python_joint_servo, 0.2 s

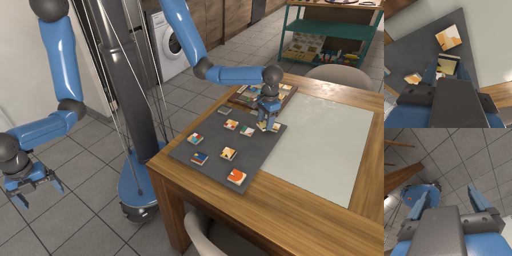R joints 33 16 99 0 -115 -33, 445 -457 855, 0 0 -100, 0 -100 0, 94. L joints 22 22 84 0 -105 59, 531 395 820, 0 0 -100, 99 -16 1, 49. Torso joints 653. Base. Camera 1068 -208 1452, -69 33 -64, 49 87 -8
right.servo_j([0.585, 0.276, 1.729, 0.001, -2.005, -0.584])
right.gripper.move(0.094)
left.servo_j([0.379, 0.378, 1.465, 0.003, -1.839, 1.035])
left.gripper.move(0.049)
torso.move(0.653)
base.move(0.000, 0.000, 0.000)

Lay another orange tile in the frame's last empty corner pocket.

left.servo_j([0.497, 0.352, 1.505, 0.004, -1.854, 0.612])
left.gripper.move(0.036)
